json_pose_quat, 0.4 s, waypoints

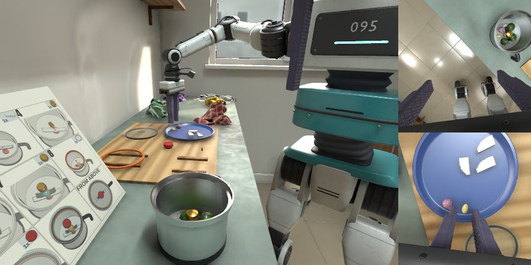R 167 -610 67, 0 0 -100, 96 29 0, 29. L 466 45 301, 0 0 -100, 0 -100 0, 128. Base. Camera 786 82 334, -71 -62 -33, -66 75 1
{"right": {"position": [0.167, -0.610, 0.067], "rotation": [0.000, -0.594, -0.805, -0.001], "gripper": 0.029}, "left": {"position": [0.466, 0.045, 0.301], "rotation": [0.000, 1.000, 0.000, 0.000], "gripper": 0.128}, "base": [0.000, 0.000, 0.000]}

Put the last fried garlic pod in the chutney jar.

{"right": {"position": [0.168, -0.609, 0.042], "rotation": [0.000, -0.562, -0.827, -0.001]}}
